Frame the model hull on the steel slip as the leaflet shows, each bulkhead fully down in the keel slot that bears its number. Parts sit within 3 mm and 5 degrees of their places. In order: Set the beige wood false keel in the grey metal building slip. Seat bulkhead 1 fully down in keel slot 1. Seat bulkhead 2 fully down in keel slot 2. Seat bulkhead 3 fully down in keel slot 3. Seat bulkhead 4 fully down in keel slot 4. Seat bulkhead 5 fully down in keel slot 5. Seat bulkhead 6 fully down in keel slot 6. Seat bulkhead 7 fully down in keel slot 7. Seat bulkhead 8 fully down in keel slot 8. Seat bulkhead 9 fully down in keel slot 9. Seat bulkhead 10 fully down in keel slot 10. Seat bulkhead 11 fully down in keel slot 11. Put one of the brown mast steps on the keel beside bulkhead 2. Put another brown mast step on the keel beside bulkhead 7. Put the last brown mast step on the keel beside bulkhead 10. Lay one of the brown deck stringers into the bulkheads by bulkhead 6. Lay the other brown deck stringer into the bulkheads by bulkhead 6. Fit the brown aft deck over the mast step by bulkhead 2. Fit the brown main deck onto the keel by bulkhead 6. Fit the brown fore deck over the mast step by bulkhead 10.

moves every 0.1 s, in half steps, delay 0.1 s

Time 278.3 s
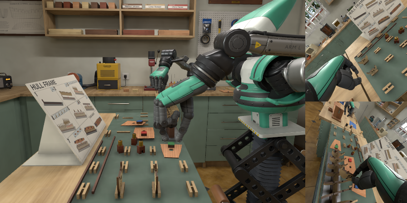C512 R511543505500600496457496410000t515540624i517554625m507545563r490542556l478541551e571520594 L511544360500600500599500486004t515467624i515439626m507456574r490460566l478461559e619501358

R512504601498460497500e540508533
R512504599498460497500
R513504596498460497500
R513508581499466498500
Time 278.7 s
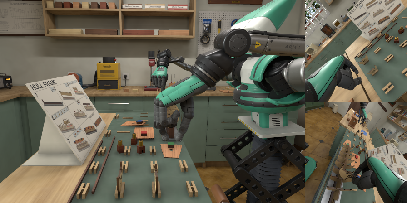C512 R513544522501600495479495402000t515540624i517554625m507545563r490542556l478541551e577522599 L511544360500600500599500486004t515467624i515439626m507456574r490460566l478461559e619501358

R509512562499474498500
R505516538501484497500
R501514519
hold
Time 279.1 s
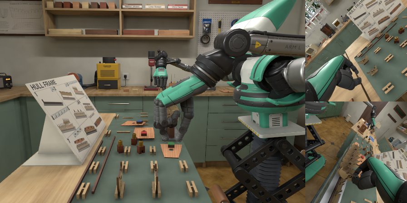C512 R515546535503600494497494400000t515540624i517554625m507545563r490542556l478541551e581523601 L511544360500600500599500486004t515467624i515439626m507456574r490460566l478461559e619501358

R500504500
hold
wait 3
R498500501
R496500501
